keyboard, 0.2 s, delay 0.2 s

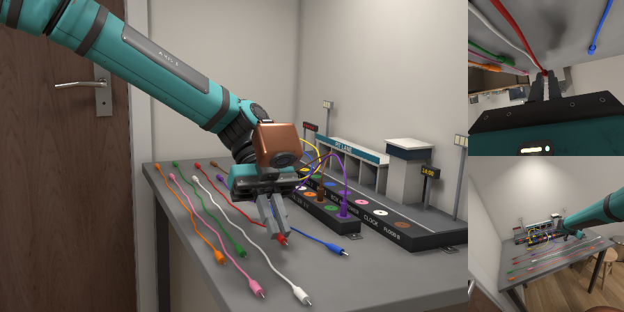R 75 297 682, 24 59 -77, 95 0 30, 10. Camera 342, 0 25 97, 100 -1 0

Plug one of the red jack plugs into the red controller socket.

> d1 r43 w21 i11 e4 j2 x10
